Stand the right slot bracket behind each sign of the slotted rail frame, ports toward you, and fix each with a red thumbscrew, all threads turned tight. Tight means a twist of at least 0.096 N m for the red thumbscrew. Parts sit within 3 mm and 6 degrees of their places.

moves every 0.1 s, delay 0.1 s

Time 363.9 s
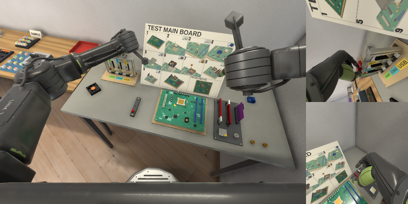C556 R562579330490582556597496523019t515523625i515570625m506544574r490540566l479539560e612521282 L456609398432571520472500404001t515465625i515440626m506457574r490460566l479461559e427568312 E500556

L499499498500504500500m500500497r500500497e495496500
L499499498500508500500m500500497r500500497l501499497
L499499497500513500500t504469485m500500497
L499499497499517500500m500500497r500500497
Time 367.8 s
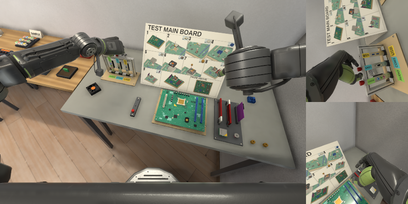C556 R562579330490582556597496523019t515523625i515570625m506544574r490540566l479539560e612521282 L456609397478571567405499470012t516472624i515434625m507457573r490460563l478460557e398559300 E500556

L500499498500499500500r500500502
L501499498500496500500r500500502
L501499499500492500500l501500501
L502499499500488500500r500500501
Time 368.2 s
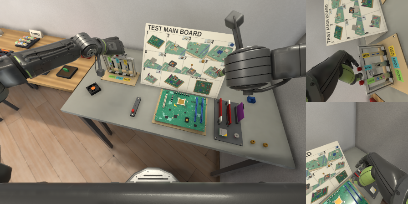C556 R562579330490582556597496523019t515523625i515570625m506544574r490540566l479539560e612521282 L456609397475571566406499466012t515472624i515434625m507457574r490460565l478460559e398559300 E500556

L502499500500486500500
L503498500500484500500
L503498500500483500500
L503498500501483500500
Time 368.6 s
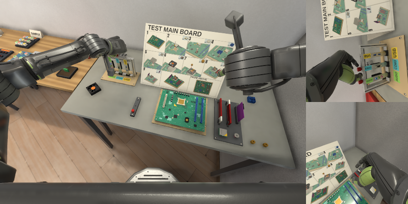C556 R562579330490583556597496523019t515523625i515570625m506544574r490540566l479539560e612521282 L456609397462571559415499447012t515472624i515434625m507457574r490460566l479460559e402563302 E500556

L502499500501483500500
L502499500501483500500
L501499500500484500500
L501499500500487500500
